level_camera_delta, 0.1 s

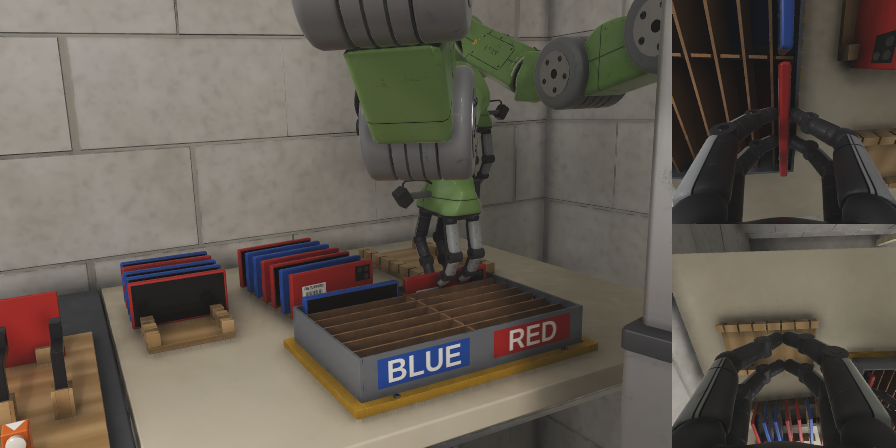R 242 146 1103, 0 100 0, 42 0 -91, 0, tips 18 -8 146, 18 5 146, -18 7 146, -18 -6 146. L 150 245 829, -3 100 8, -41 -8 91, 11, tips 18 13 147, 18 -14 147, -18 -14 146, -18 14 146. Base. Camera 317, -1 20 98, 100 4 0

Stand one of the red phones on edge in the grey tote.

R500500500t500503499i500496498m500497498r500504499 L500500500500500500504t500502499i500498499m500499500r500501500 B500500500
